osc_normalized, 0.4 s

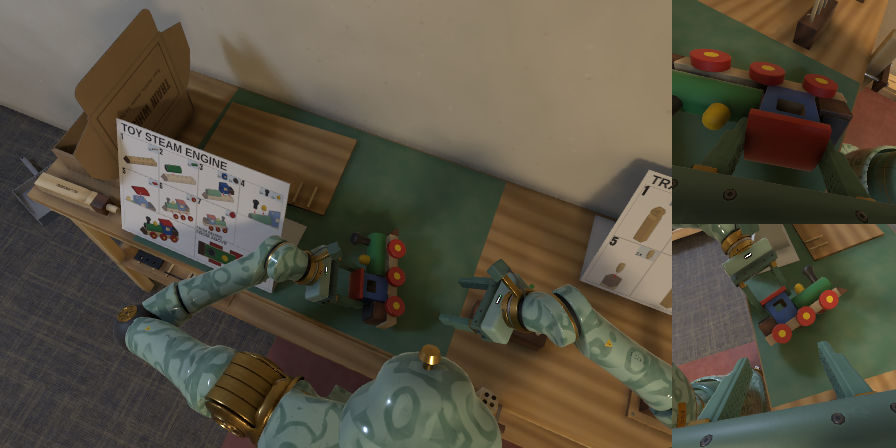R 420 21 243, 3 68 -73, 100 -3 2, 70. L 411 215 84, 32 -70 -64, -91 -41 0, 67. Base. Camera 56 59 1131, 40 23 -89, 48 -88 -1

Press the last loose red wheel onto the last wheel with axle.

[0.022, -0.214, 0.176, 0.026, 0.004, 0.018, -0.27, 0.076, -0.042, 0.100, 0.385, 0.147, -0.148, -0.04, 0.000, 0.000, 0.000]
